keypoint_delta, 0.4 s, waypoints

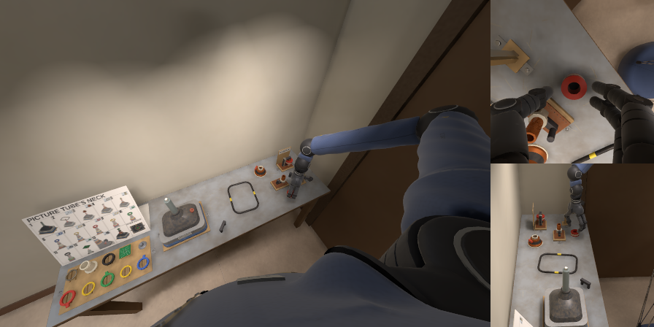R 304 911 578, 1 100 0, -34 0 -94, 68, tips 0 -46 176, 15 44 178, -15 44 178. Base. Camera 971, 0 75 66, 100 0 0

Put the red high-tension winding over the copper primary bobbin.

R499529500t500500500i500500500m500500500
